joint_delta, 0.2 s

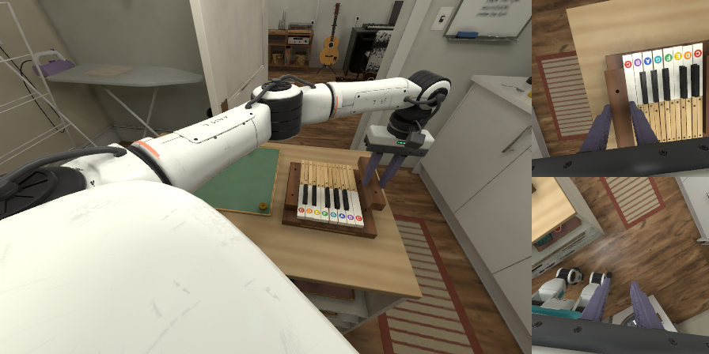R joints 88 70 -57 129 -69 114 -116, 310 -290 1075, 0 1 -100, -1 -100 -1, 40. L joints 88 13 -84 45 -95 92 -110, 621 149 941, 0 0 -100, -61 79 0, 35. Torso joints 374. Base. Head 48 44. Camera 125 61 1346, 48 53 -70, 75 -67 0

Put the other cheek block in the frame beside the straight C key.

L497498499499499497501465 B500500500
